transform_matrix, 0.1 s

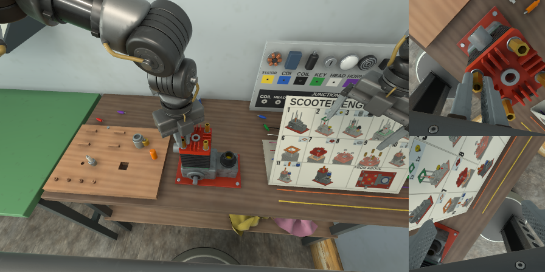R 428 -341 266, 0 0 -100, -76 -65 0, 110. L 429 77 187, 0 0 -100, 53 -85 0, 12. Base. Camera 124 4 607, 61 3 -79, 5 -100 0
right matrix: 0.653 -0.757 -0.001 0.428 -0.757 -0.653 -0.002 -0.341 0.001 0.002 -1.000 0.266; gripper: 0.110
left matrix: 0.848 0.530 0.000 0.429 0.530 -0.848 0.002 0.077 0.001 -0.001 -1.000 0.187; gripper: 0.012
base: 0.000 0.000 0.000

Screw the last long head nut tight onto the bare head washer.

right matrix: 0.653 -0.758 0.000 0.428 -0.758 -0.653 -0.002 -0.341 0.002 0.001 -1.000 0.266
left matrix: 0.999 0.041 0.001 0.430 0.041 -0.999 0.001 0.077 0.001 -0.001 -1.000 0.187; gripper: 0.000
